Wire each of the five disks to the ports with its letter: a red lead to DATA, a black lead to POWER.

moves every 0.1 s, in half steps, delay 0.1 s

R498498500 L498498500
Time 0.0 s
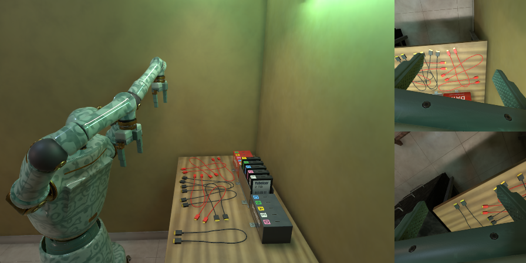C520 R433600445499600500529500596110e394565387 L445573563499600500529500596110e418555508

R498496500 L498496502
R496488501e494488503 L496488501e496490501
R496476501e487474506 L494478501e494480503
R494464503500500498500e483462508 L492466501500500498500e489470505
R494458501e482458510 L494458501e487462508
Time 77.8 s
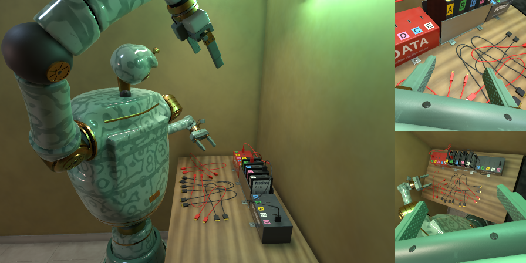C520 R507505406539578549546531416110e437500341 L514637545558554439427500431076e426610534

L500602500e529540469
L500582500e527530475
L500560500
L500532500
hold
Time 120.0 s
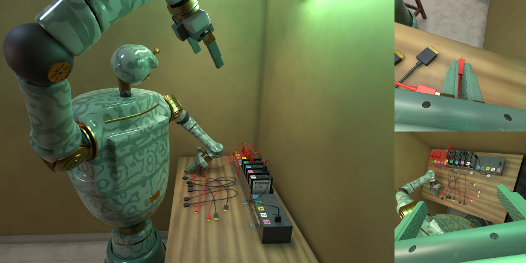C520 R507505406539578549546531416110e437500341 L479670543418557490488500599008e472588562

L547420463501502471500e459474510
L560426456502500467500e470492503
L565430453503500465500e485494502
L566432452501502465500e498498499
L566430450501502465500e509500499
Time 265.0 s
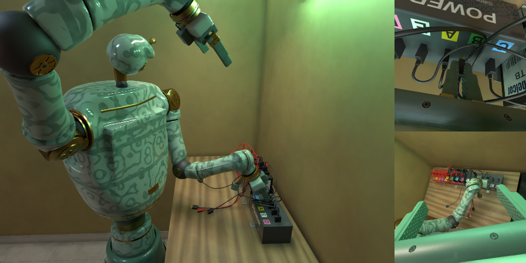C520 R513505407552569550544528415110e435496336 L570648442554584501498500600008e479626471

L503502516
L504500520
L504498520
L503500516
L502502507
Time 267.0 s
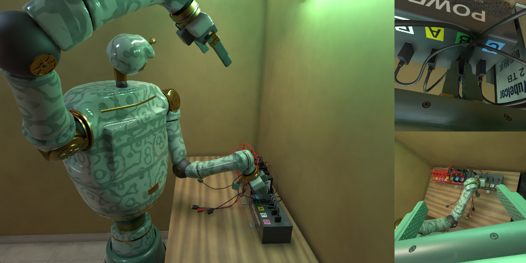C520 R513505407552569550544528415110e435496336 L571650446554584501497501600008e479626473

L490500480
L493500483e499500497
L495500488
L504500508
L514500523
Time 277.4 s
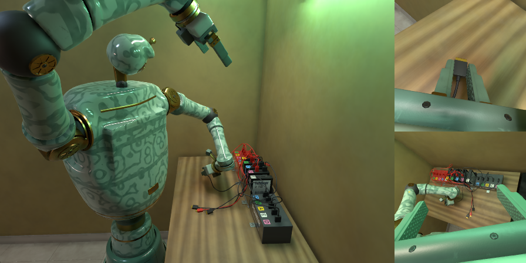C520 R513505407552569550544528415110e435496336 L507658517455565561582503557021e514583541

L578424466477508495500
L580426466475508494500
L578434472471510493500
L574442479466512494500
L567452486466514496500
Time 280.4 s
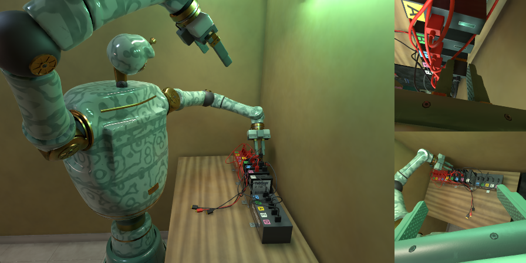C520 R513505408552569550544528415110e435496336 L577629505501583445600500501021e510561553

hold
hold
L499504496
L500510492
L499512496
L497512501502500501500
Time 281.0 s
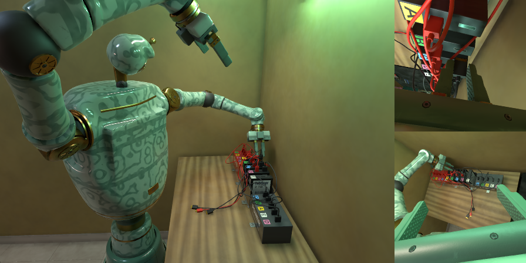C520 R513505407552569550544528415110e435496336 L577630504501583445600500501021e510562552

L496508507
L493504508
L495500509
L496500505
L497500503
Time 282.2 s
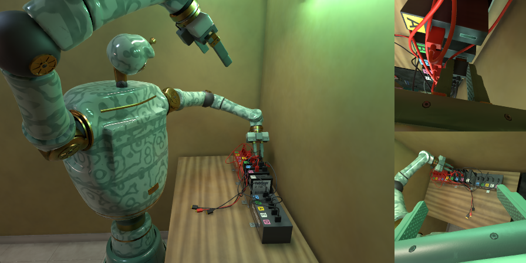C520 R513505407552569550544528415110e435496336 L576632506501583445600500501021e509562552

L498518499
L498522499
L498526499
L498528499
hold
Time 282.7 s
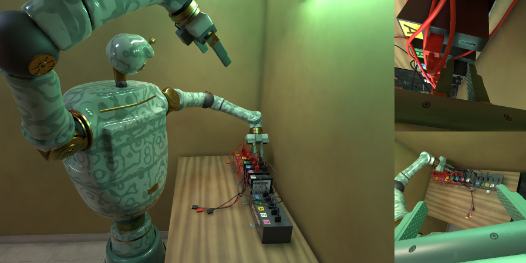C520 R512505407552569550544528415110e435496336 L576634506501583444600500501021e510564552

hold
hold
L498524499
L498514499
L498502499
L498498499
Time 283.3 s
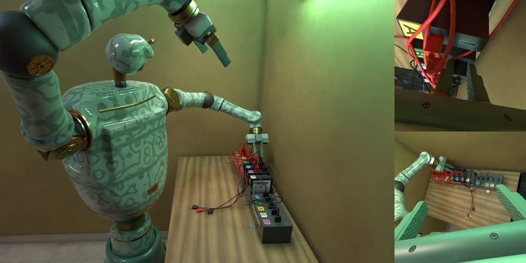C520 R512505407552569550544528415110e435496336 L576634506501583444600500502021e510564552

hold
hold
hold
L498498499499500502511
hold
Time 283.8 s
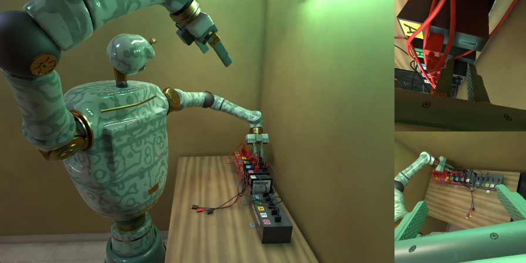C520 R513505408552569550544528415110e435496336 L576634506501583445600500501021e510563552

hold
L498500499
L499496502
L498478514
L498454527
L498428541
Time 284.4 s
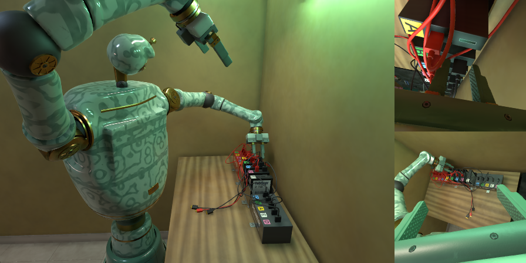C520 R513505407552569550544528415110e435496336 L576633507500583444600501502032e509562552

L494414546502500501500
L480426523507492511500
L463448491512484523500
L455478463514478528500
L454502448516478528500
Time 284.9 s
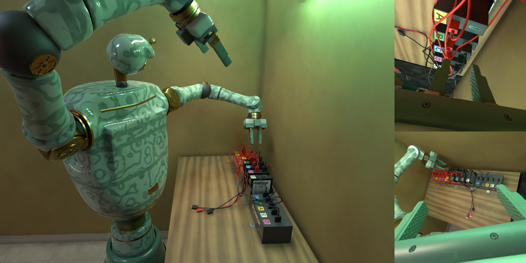C520 R513505408552569550544528415110e435496336 L572615513497586448599508507032e505550556

L453516441516478528500
L455516442517478526500
L457514449517478526500
L460514454517478526500
L462516461516478528500
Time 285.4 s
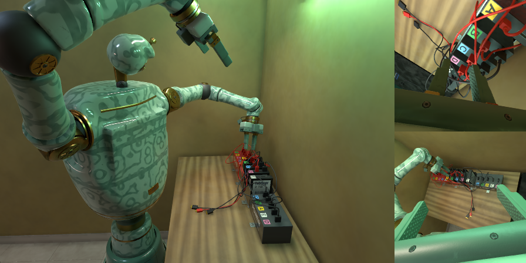C520 R513505407552569550544528415110e435496336 L560618499485590460591528530032e507553555

L462518467516478528500
L462518473517478526500
L460516475519478527500
L457518478519478525500
L457518478522478524500
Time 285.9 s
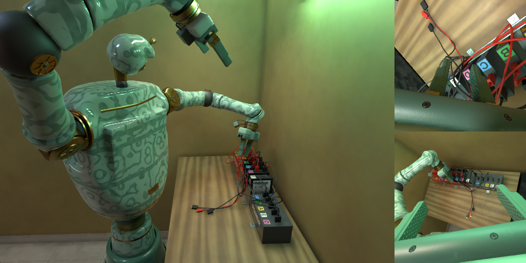C520 R513505408552569550544528415110e435496336 L552622492471591469576541550032e511562552

L454520479524480522500
L452520479527482521500
L450524478528482519500
L451524474528482519500
L453524470528482517500
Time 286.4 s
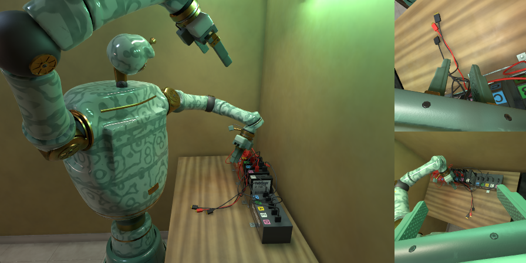C520 R513505407552569550544528415110e435496336 L538628485456588483554541573032e514568547

L454526467528480517500
L458528462528478517500
L459528456528478519528
L463530453525478520500
L464536449525478520500e519546447
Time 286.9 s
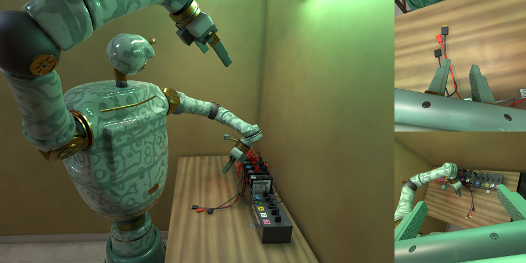C520 R513505407552569550544528415110e435496336 L528634477445583495536529589032e520577538

L462550446526478519500
L459566443524480516500
L460580446523482514500
L463584451522484511500
L468570461517488507500
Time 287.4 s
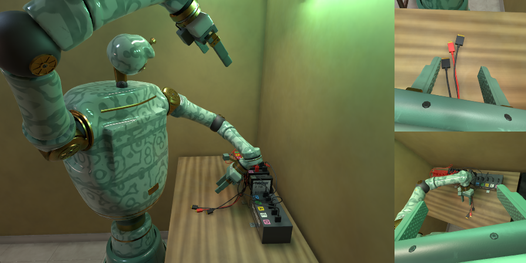C520 R513505407552569550544528415110e435496336 L516650462430572502513509599060e523590522

L475550473511490506500
L485528487
hold
hold
hold
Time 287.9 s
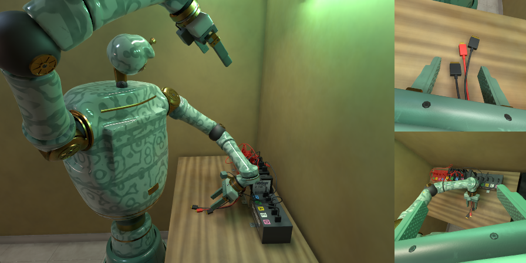C520 R513505407552569550544528415110e435496336 L511662455427568504506500600060e522598514

hold
L498504499500494494471
L494512498502486488500
L492518498500480485500
L490518497499476483500
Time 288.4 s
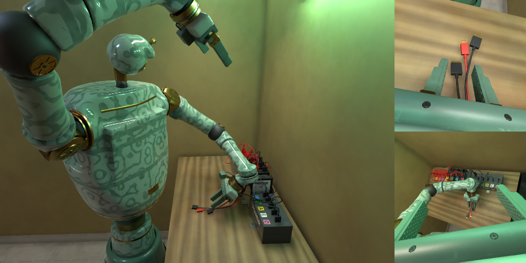C520 R513505407552569550544528415110e435496336 L511662455429570502503500600039e521598516

L492518498499478483500e475508532
L494514498500484487500
L494512498500490494500
L494510498
L496514499
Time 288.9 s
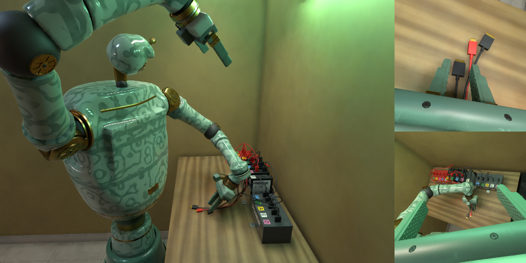C520 R513505407552569550544528415110e435496336 L509667455439579490485501599031e516599522

L497518501
L499516502
L500510500
hold
hold
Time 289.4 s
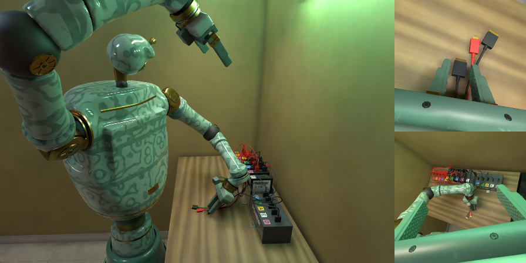C520 R513505407552569550544528415110e435496336 L509671455439579490485501599031e515601522

L498500499500500500469
hold
hold
L500500500
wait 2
L503478499496506492500
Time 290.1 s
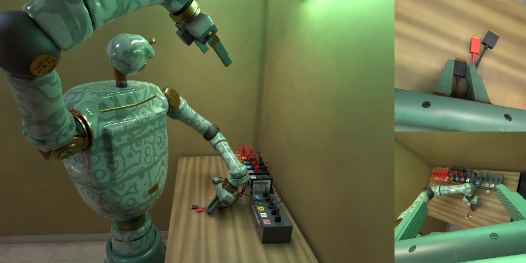C520 R513505407552569550544528415110e435496336 L509671454439579490485501599021e515601521

L506456500490512486500
L516444501485516481500
L525444506481520479500
L535448509480522477500
L539454510481524475500
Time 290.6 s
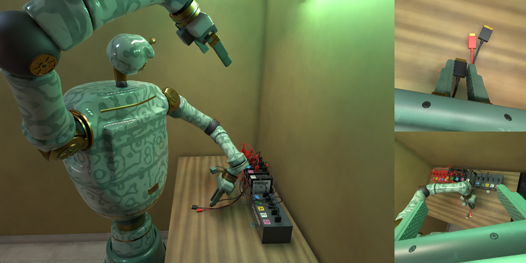C520 R513505407552569550544528415110e435496336 L512661455448585488496512599021e516595527

L539456510481524475500
L539456510481524475500
L537458509484526476500
L536462511488528477500
L536464511491530481500
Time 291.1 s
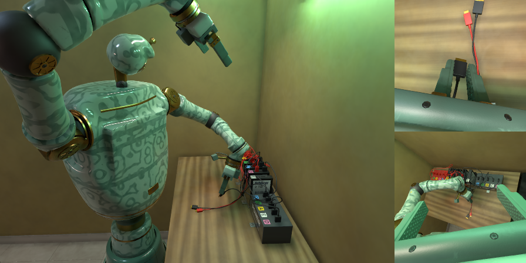C520 R513505408552569550544528415110e435496336 L523648458467593482526527593021e517588534

L536468513493532481500
L534468511496534480500
L534468511496534480500
L534468513498534480500
L534468513498534480500
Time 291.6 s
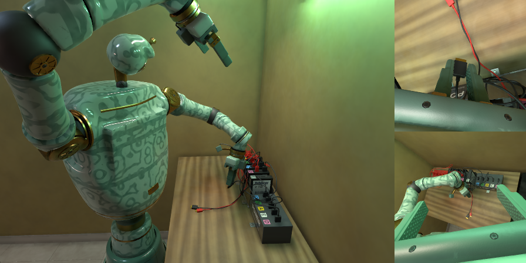C520 R513505407552569550544528415110e435496336 L533640461479597485557524579021e518583536

L534466511496534480500e500492506
L535466509496534480500
L534468511496532480500
L534468511496532480500
L534468511494534479500
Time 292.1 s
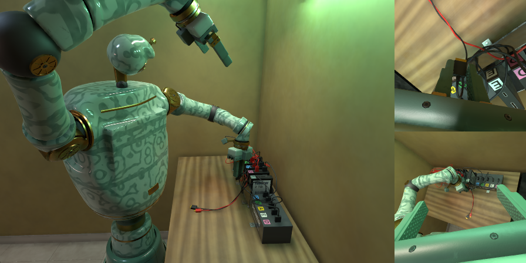C520 R513505407552569550544528415110e435496336 L541632463491599486579515559021e519579538

L537470509491534481500
L539478510486530485500
L541488511479528487500
L540492513474528488500
L540492513474528490500
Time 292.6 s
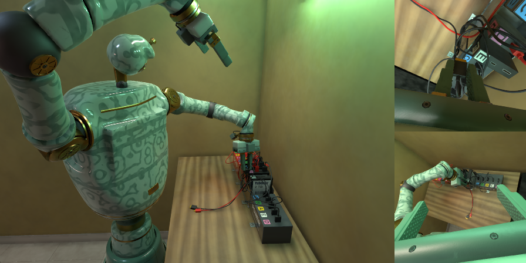C520 R513505407552569550544528415110e435496336 L551626466502597476594507533021e516575543

L541492511473528492500
L541492511473528492500
L535494509476526490500
L531496510480520491500
L529504507489512496500
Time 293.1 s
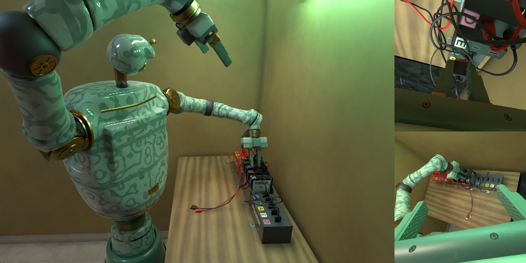C520 R513505407552569550544528415110e435496336 L562624469500588452600503506021e512573547

L530512505
L532518506
L534518506501500498500
L534514504
L532514504
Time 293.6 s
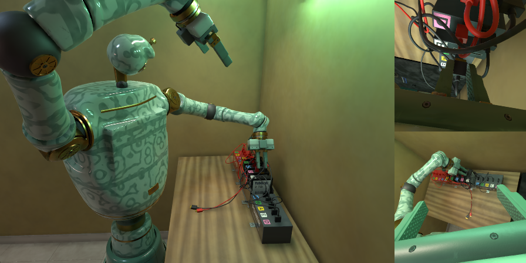C520 R513505407552569550544528415110e435496336 L571628471499586449600502502021e514578544

L529510503
L523506501
L513502500
hold
hold
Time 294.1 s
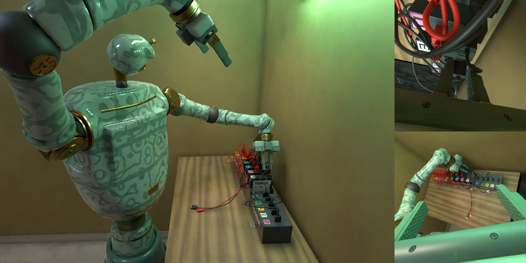C520 R513505407552569550544528415110e435496336 L577630471500586449600501502021e517582539

hold
hold
L500504500498500499500
L501508498
L501514498497500501500
L500520500
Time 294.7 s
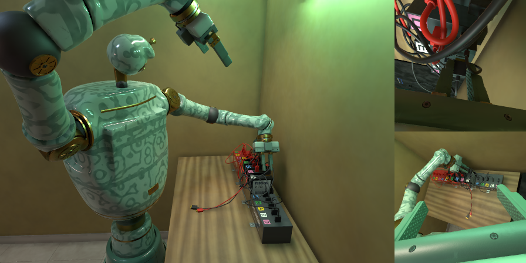C520 R513505407552569550544528415110e435496336 L577631471500586449600501502021e516582539

L500522500
L500522500
L500530500
L500534500
L500528500
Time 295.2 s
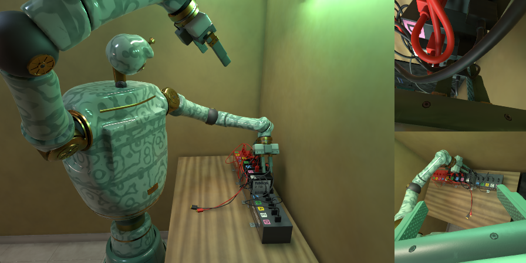C520 R512505408552569550544528415110e435496336 L577634471500585447600501502021e516584538

hold
hold
L500522500
L500512500
L500500500
L500496500
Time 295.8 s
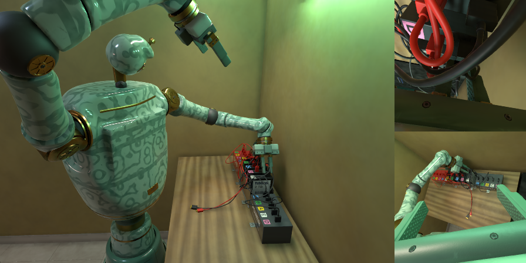C520 R512505407552569550544528415110e435496336 L577634471500585447600501502021e516584538

hold
hold
L500496500500500500511
hold
hold
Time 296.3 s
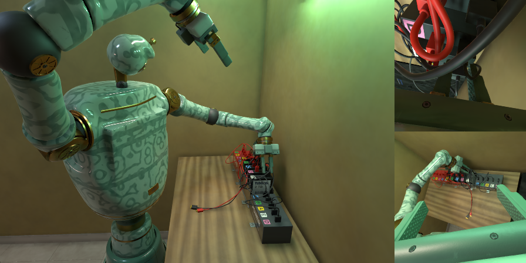C520 R513505407552569550544528415110e435496336 L577634471500586448600502502023e516584538

hold
L499496504
L498466518
L499432537
L498414546
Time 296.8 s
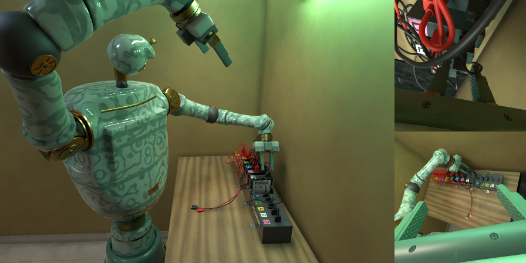C520 R513505407552569550544528415110e435496336 L577629473500586448600502502032e516582539

L499416544500496500500
L502434520503486505500
L504458493505476510500
L503484471507470513500
L504502461507466513500
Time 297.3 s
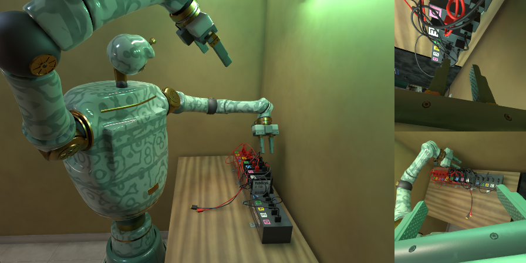C520 R513505407552569550544528415110e435496336 L577612478502587451599506514032e516571545

L503510457506466514500
L506510456506466514500
L506510456507466513500
L505512458507466513500
L505512458507466513500
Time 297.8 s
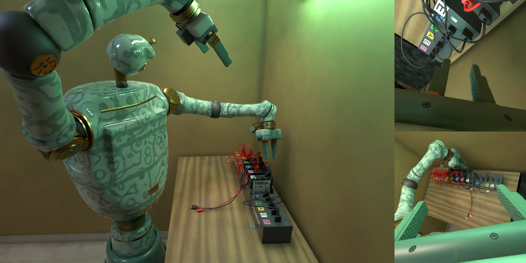C520 R513505407552569550544528415110e435496336 L579615467505590457588516544032e521574538

L507512458507464513500
L507512458507464513500
L507512458507466513500
L507512458507466513500
L506514460507466513500
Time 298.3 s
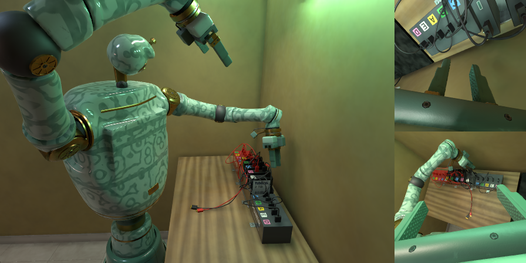C520 R513505407552569550544528415110e435496336 L581619456506593465568522570032e527577528

L505524458507466513500
L505536458507466513500
L506552456507466513500
L505562458507466513500
L503558465505472510500
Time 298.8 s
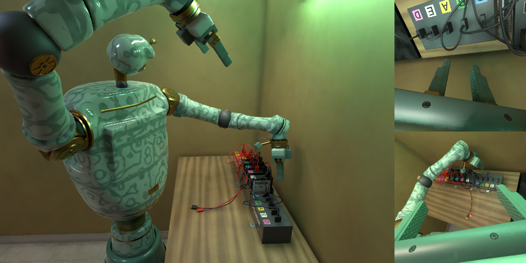C520 R513505407552569550544528415110e435496336 L582628445504596473540523589032e532581515

L501542475505480506500
L502522488
hold
L498500499500500500500
hold
hold
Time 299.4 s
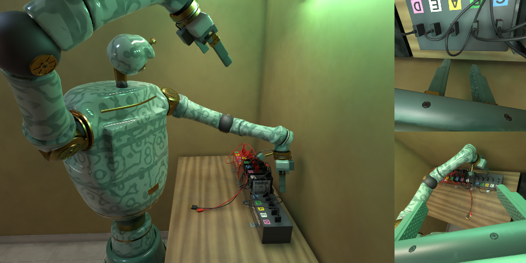C520 R513505407552569550544528415110e435496336 L583636440503597476528522593032e532584507

L497518495500500500512
L495536488
L492546485
L492542485
L492536487
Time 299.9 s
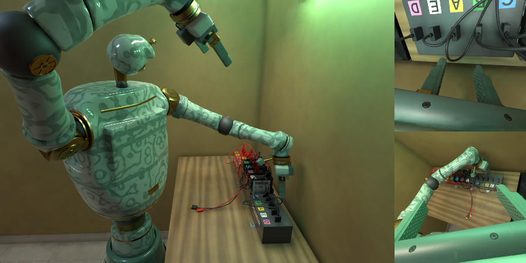C520 R513505407552569550544528415110e435496336 L582642438503597476528522593044e532587505

L494526492
hold
L500504500
hold
L500500500500500500460
